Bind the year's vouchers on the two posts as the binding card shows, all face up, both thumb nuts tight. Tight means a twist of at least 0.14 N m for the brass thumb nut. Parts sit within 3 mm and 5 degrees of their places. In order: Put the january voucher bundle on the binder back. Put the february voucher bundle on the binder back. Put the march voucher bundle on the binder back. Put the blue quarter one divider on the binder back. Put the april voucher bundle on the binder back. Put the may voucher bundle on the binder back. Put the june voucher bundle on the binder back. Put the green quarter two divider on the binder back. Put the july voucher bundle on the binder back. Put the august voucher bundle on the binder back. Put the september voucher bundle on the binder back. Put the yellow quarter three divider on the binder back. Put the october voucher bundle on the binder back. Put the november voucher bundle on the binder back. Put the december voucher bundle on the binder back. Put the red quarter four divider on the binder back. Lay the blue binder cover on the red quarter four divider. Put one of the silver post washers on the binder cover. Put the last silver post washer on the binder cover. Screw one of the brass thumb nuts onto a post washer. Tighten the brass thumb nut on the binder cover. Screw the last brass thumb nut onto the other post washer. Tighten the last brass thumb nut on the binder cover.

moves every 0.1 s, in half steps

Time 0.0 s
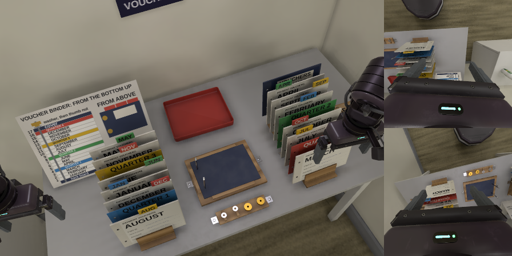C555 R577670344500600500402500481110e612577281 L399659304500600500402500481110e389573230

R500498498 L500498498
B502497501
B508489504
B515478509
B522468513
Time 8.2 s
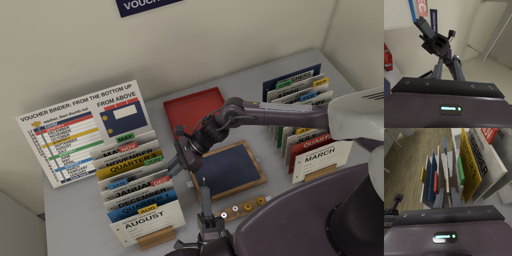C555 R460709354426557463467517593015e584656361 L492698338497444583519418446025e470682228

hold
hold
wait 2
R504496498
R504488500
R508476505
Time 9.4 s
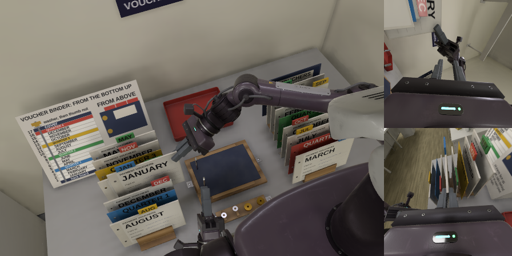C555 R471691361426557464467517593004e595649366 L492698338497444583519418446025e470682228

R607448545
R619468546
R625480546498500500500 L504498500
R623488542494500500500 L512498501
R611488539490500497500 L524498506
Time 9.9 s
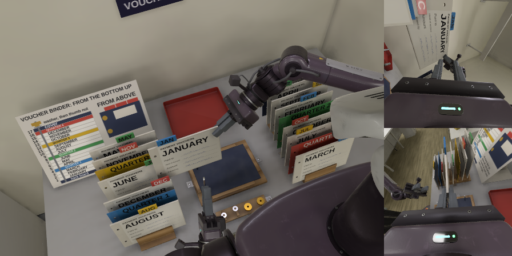C555 R503682374426556463468518593004e621642364 L493698338497444583519418446025e470682228

R584490529475500492500 L545500515
R555490519459500487500 L564500522
R533490508447500481500 L574500527
R520488503441500480500e448468529 L576500529
R516488499441500480500e444452532 L576500525
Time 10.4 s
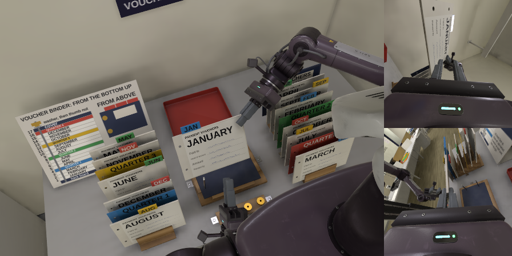C555 R518679379433547442473557578004e619635366 L511698345496444583519418446025e479686235

R514488501447500479500e442450528 L570498522
R510490499461500484500e453462519 L551498515
R506492500475500492500e469474512 L531498508
R502494498488500497500e482484505 L514498503
R500498496496500498500 L504500500
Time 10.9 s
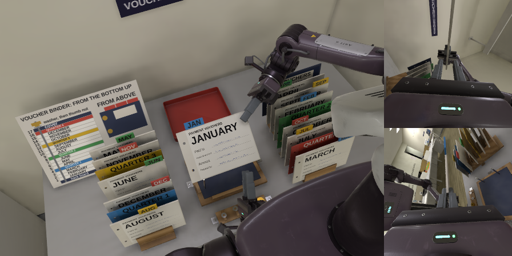C555 R521677380438533429481581555004e610626371 L523698349497444583519418446025e486689240

hold
hold
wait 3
R498498494 L498498496
hold
R498498494
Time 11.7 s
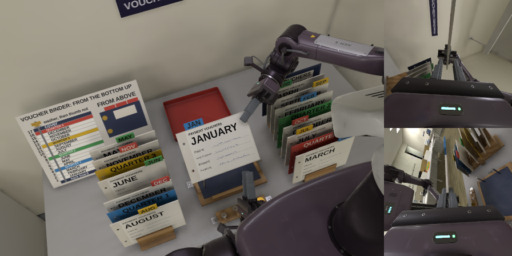C555 R520677379438533429481582554004e610626371 L523698349497444583519418446025e486689240

hold
hold
L498494504
L497488514
L498480526
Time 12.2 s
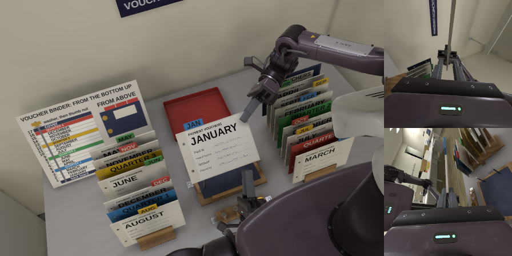C555 R520677379438533429481582554004e610627371 L523697351497444583519418446025e486689241

L498476534
L496478530
L497486518500498500475
L498492506
hold
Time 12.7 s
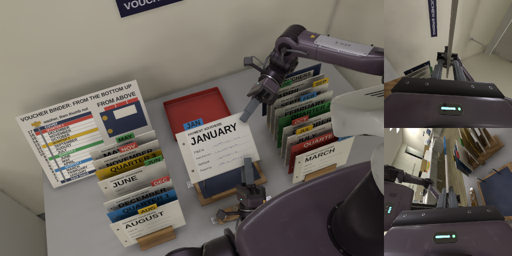C555 R520678379438533429481582554004e610627371 L522692358496444583519418446025e485690245

hold
hold
hold
R498498496500500500515
R500496496500500500512 L500500498
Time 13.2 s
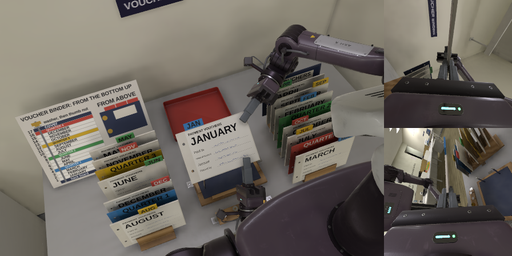C555 R520678379438533429481582555004e610627371 L522692358496444583519418446004e485690245

hold
R500498496
hold
R504496502
R511492511
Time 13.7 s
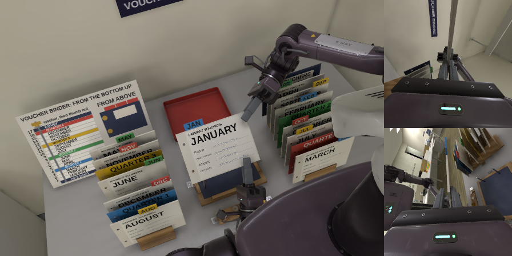C555 R521677380438533429481582554016e610626371 L522692358496444583519418446004e485690245

R519486521502500500500e494464504
R526482528508498499500 L500500498
R524482525522496501500 L502508504496500500500
R513490515536494502500 L507520510488500497500
R494510498546492501500 L515540519475500492500
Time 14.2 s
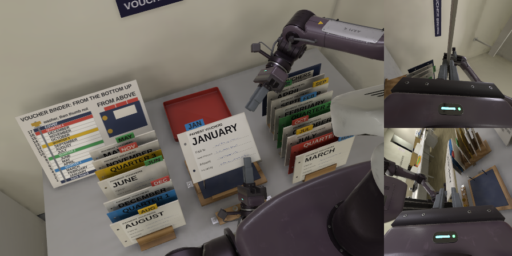C555 R526674387440547435478569569016e612616371 L523696360495450587517414452004e486690245

R473534486554492501500 L524558529465500486500
R452560475556492500500 L528568536459500485500
R438580468556492500500 L529574538455500485500
R430588466554492501500 L526574534457500487500
R430590464554492501500 L524570531461500486500
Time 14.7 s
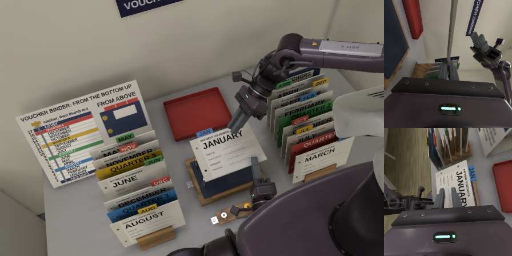C555 R511694380445574462471526592016e615621370 L531716370490488599504401489004e494690247

R432588466550492501500 L517560521471502490500
R436582468542494501500 L511546509484502495500
R444574472526496500500 L502530502
R454564477514498499500 L500516500498500500500
R469546486 L500506498
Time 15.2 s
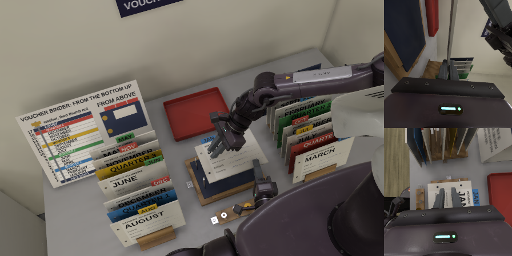C555 R496714373446582481467500594016e603629371 L533726373491501600500400501004e498690250

R481526491
R492512495
hold
R500500498
hold
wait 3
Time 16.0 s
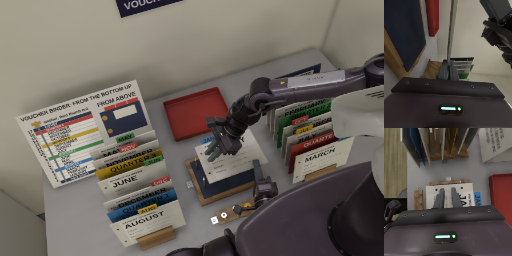C555 R494717373446582481467500594016e600632371 L533726372491501600500400501004e498690250

hold
hold
R500498500
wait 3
L494500494
L486502493
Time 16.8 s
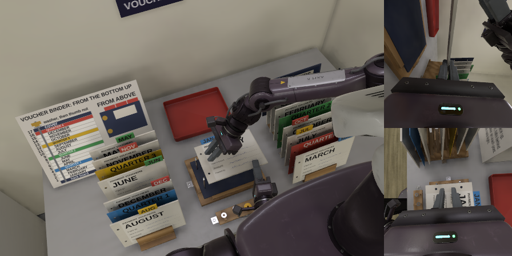C555 R495717373446582481467500594016e600632371 L532726372491501600500400501004e498690250

L479504491502498502500
L475506490
L481508491
L490506495
L496506496502500498500
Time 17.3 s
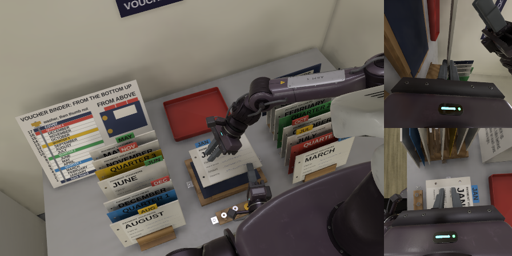C555 R494717373446582481467500594016e600632371 L528728371490500599500400500004e495690248

R502500498 L498508498502500496500
L500508498505500488500
L498508498509500481500
L498508496507500482500
L498502496505500486500
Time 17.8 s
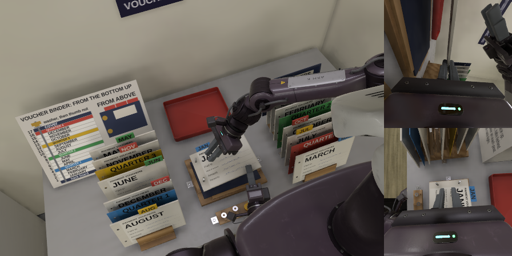C555 R495717373446582481467500594016e601632371 L528731370490496599487401495004e498690249

hold
L498500498502500498500
hold
L500498498
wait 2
R497492492497504508509 L500498498500500500540
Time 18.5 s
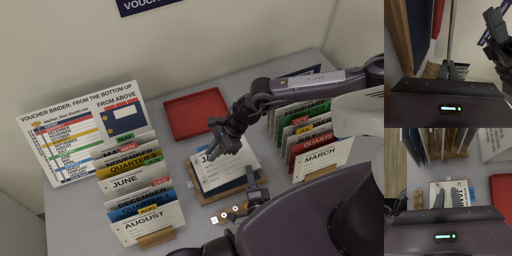C555 R495717373446582481467500594016e601632371 L528731370490496599484401494004e498690249

R495484484491510519500 L500498498500500500540
R492470474482518533500 L500498498500500502540
R492456470475526546500 L500498498500500502540
R498446472471532552500 L500498498502500500540
R505436478470534556500 L500498498502500500540
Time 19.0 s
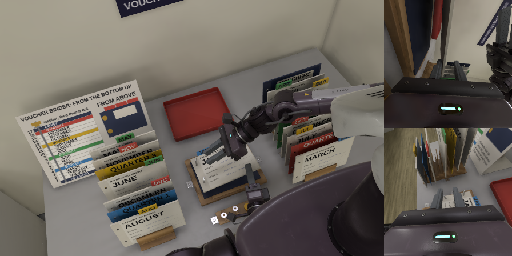C555 R493708367419556482485510598025e619641364 L528731370490496599484401494037e498690249

R513432485468532558500 L500498498500500500540
R522430493468532558500 L498498498500500500540
R532428498470534558500e559536444
R540432501470534558500e546536443
R546444499470532558500 L500498498
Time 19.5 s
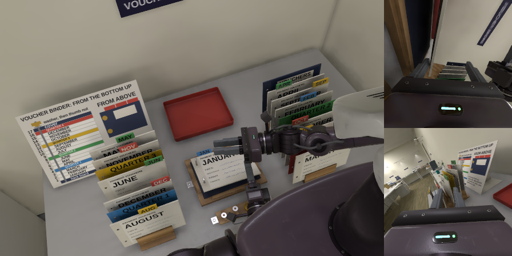C555 R500689366400503502503535593025e637652349 L528731370490496599485401494091e498690249

R552458497470532558500
R556476490468534558500 L499498490
R559492486468534558500 L501498478
R567504484470534558500 L501494460
R575514481470534558500 L499484448500500502500
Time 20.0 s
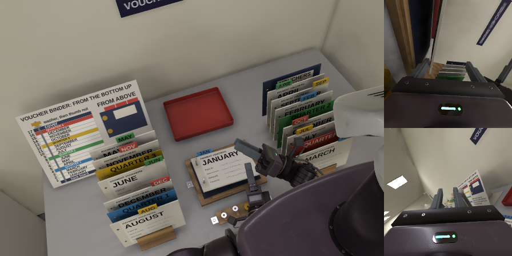C555 R517684365417459538503564577025e638670329 L528730366490496599485401494091e497689246

R583524479470534558500 L481470449502506506500
R587532478470534558500e449572361 L457460453505512514460
R589542478470534556500e439558334 L433456458508520524460
R587548476471532550500e429536326 L419456463510526529460
R567540478478524537500e435514362 L428458477512532535500
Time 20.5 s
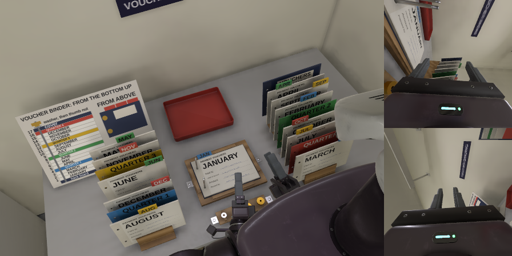C555 R541694359461442571486580558025e624686291 L515720354505491599500400491091e472684234

R543528485488516525500e450502409 L454458497513536539500
R524516494493508512500e471500452 L498456528513540543460
L538456554515544549460
L558458566515548553465
L564460568515548553500
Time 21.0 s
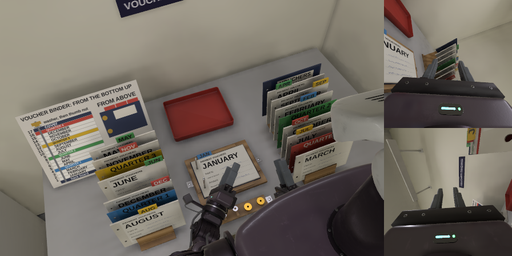C555 R547698358473443577481582554025e617686278 L516709363547490587535411471048e445676248

L562464564515548553500
L558468562516548555500
L554470561516548555500
L554472561513550553500
L550476563513550553500
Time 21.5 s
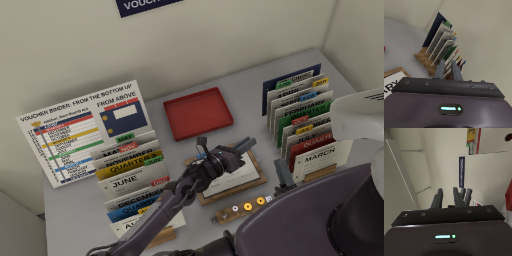C555 R547698357473443577481582554025e617686278 L531700380581512557552441438016e437667278

L544476561516548555500
L538476560516548555500
L534478558513548553500
L532486554511540547500
L531492546511532539500
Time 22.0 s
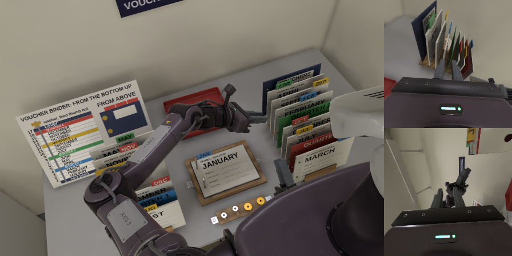C555 R547698358473443577481582554025e617686278 L541696397584548525540476411016e446647314

L528500528506520524500
L521504513503508510500
L510506501502502504500
hold
L500500498500500500500
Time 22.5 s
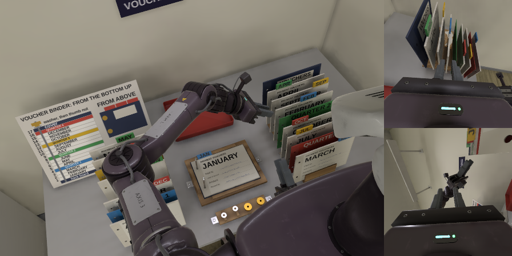C555 R547698357473443577481582554025e618686278 L546697401580557518533483407016e454640323

L500498498
hold
hold
hold
L508504499
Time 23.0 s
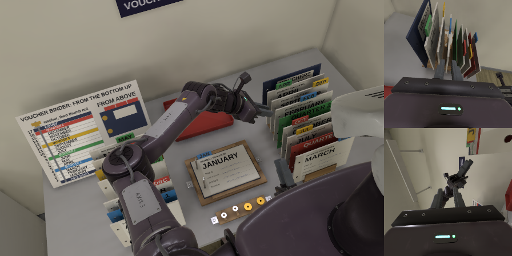C555 R547698357473443577481582554025e618686278 L546697401580557518533483407016e454640323

L518512501
L532522504
L540526505
L534522506
L522514503500500500484
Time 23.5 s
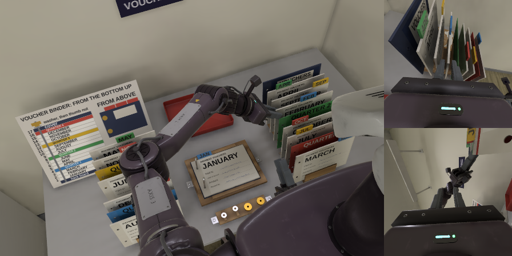C555 R547698358473443577481582554025e618686278 L555703403580557518533483407016e462643326

L510506499
hold
hold
hold
hold
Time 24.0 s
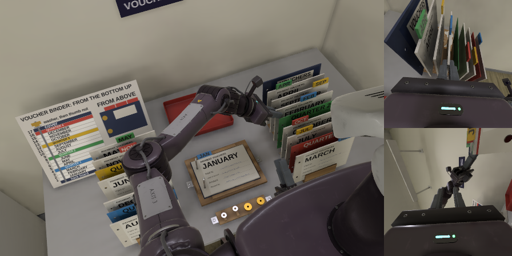C555 R547698358473443577481582554025e618686278 L555703403581557518533482407005e463643326

hold
L496490498
L492478499
L478458497
L460440495
L435430488
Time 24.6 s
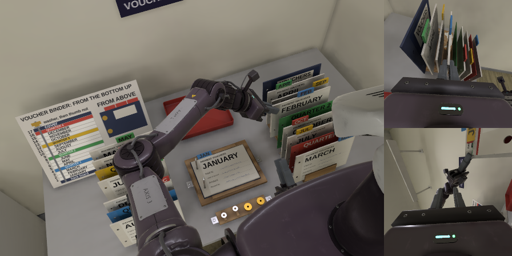C555 R547698358473443577481582554025e618686278 L551695403580557517533482407005e458639325

L415430479
L396446469
L385464461
L379478456
L379484456
